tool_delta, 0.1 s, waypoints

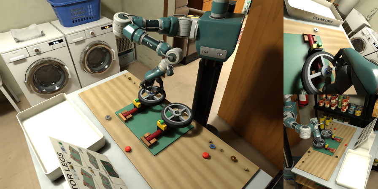R 27 598 752, 0 100 -1, -99 0 14, 27, tips 17 17 106, 16 76 108, 6 43 74, -10 40 66, -21 39 60. Base. Camera 703, -3 64 77, 100 5 0

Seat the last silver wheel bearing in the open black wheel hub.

R537459477500499501498t500501500i500499500m500501500r500500500l500500500 B500499500
